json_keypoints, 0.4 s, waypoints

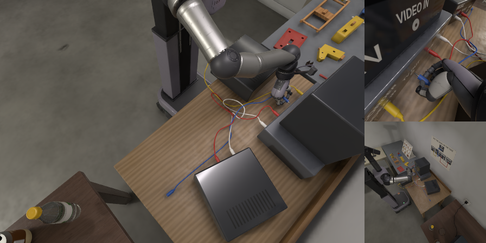R 533 -1 807, 49 33 -81, -1 -92 -38, 3, tips 15 27 90, 15 47 92, 5 37 54, -9 36 49. Base. Camera 529 -597 1560, -29 27 -92, 71 70 -2
{"arm": {"points": [474.4, -40.0, 903.7, 533.5, 9.9, 811.2, 533.3, -11.2, 802.5], "thumb": [15.1, 26.9, 90.3], "index": [15.4, 47.3, 91.5], "middle": [5.3, 37.3, 54.2], "ring": [-8.7, 35.5, 48.8]}, "base": [0.0, 0.0, 0.000]}

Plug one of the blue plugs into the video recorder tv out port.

{"arm": {"points": [475.4, -40.0, 901.5, 534.4, 8.7, 808.5, 534.3, -10.2, 800.8], "thumb": [15.7, 29.8, 89.1], "index": [16.4, 44.3, 90.5], "middle": [5.8, 37.3, 55.1], "ring": [-8.7, 35.5, 48.9]}, "base": [0.0, -0.1, 0.001]}
